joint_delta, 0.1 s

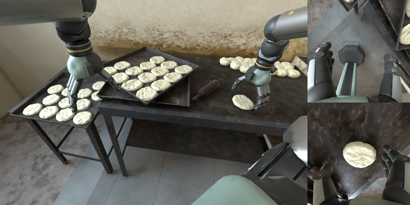R joints 0 128 -36 91 -52 37 -81, 331 -692 818, 1 0 -100, -99 12 -1, 117, tips 0 -68 145, 23 67 146, 0 67 146, -23 67 146. L joints 134 -16 -126 64 -64 59 -100, 549 -101 940, 0 0 -100, 0 -100 0, 126, tips 0 76 145, 23 -74 147, 0 -74 147, -23 -74 147. Torso joints 519. Camera 123 -50 1253, 62 -41 -67, -55 -83 0

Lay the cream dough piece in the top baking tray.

R504499497505501496502498t500501500i500499500m500499500r500499500 L500500500501500499500500
